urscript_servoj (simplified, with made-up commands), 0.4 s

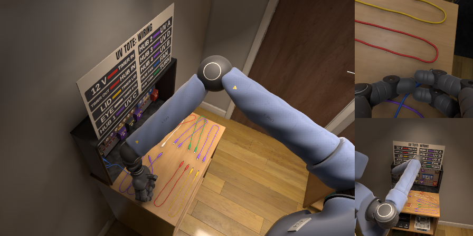R joints 102 -4 -133 89 -49 34 65, 636 119 8, -37 -6 -93, -43 89 11, 0, tips 0 -9 158, 15 9 159, -15 8 159. Torso joints 782. Base. Camera 311 341 1132, 41 -45 -79, -68 -73 7
servoj([1.7808, -0.0636, -2.3281, 1.5574, -0.8519, 0.5911, 1.1328])
rq_move(255)
set_thumb([0.000, -0.009, 0.158])
set_index([0.015, 0.009, 0.159])
set_middle([-0.015, 0.008, 0.159])
set_torso([0.782])
set_base([0.000, 0.000, 0.0000])

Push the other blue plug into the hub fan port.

servoj([1.7757, -0.0507, -2.3014, 1.5582, -0.8871, 0.5854, 1.1180])
set_thumb([0.000, -0.007, 0.156])
set_index([0.015, 0.010, 0.159])
set_middle([-0.015, 0.007, 0.159])
